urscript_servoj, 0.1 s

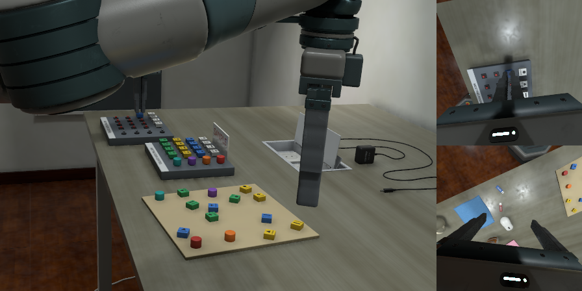R joints 104 44 -88 80 -82 103 -126, 673 -340 283, 0 0 -100, 29 96 0, 128. L joints 85 90 -95 64 95 -80 -103, 386 846 59, 0 0 -100, 97 23 0, 9. Torso joints 614. Base. Camera 491 -1001 534, 9 95 -31, 100 -7 5
servoj([1.8214, 0.7697, -1.5399, 1.3992, -1.4247, 1.7991, -2.2026]) # right
rq_move(0) # right
servoj([1.4802, 1.5775, -1.6659, 1.1229, 1.6547, -1.3993, -1.7997]) # left
rq_move(237) # left
set_torso([0.614])
set_base([0.000, 0.000, 0.0000])

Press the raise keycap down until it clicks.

servoj([1.8215, 0.7684, -1.5401, 1.3983, -1.4249, 1.7994, -2.2020]) # right
servoj([1.4612, 1.5733, -1.6788, 1.1174, 1.6697, -1.3720, -1.8038]) # left
rq_move(236) # left
set_base([0.000, 0.000, 0.0002])
